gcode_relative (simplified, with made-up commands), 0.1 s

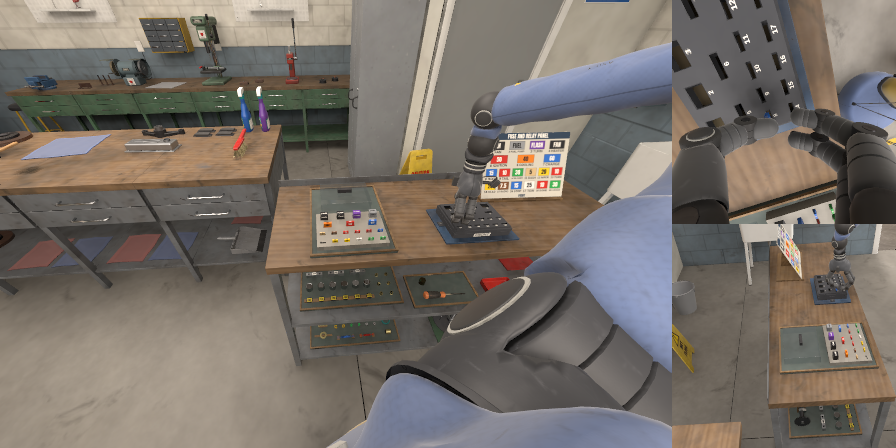R 388 -802 75, -7 4 -100, -58 81 7, 12, tips 0 -18 159, 15 16 160, -15 16 160. Base. Head -37 40. Camera 119 -61 612, 61 -46 -65, -61 -80 0

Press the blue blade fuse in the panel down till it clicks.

G91 G1 X0.4 Y-0.3 Z-2.1 A0.0 B0.0 C0.0 S11.8
